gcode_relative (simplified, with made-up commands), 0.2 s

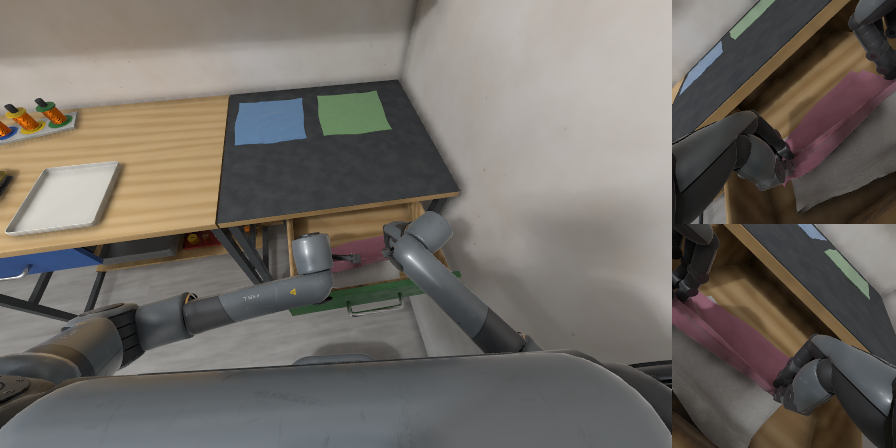R 441 -180 731, -17 -5 -98, 96 20 -18, 0, tips 16 35 123, 24 48 124, 6 46 123, -14 43 56. L 417 17 731, -16 -1 -99, -99 -4 16, 0, tips 18 -39 122, 24 -53 125, 6 -45 123, -14 -43 56. Base. Head -3 57. Camera 120 -4 1389, 54 -3 -84, -5 -100 0

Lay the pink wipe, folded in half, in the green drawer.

T1 G91 G1 X-3.5 Y-0.6 Z-3.2 A-0.2 B0.8 C0.0 S0.0
T2 G91 G1 X-2.7 Y0.2 Z-3.4 A0.2 B1.0 C0.0 S0.0
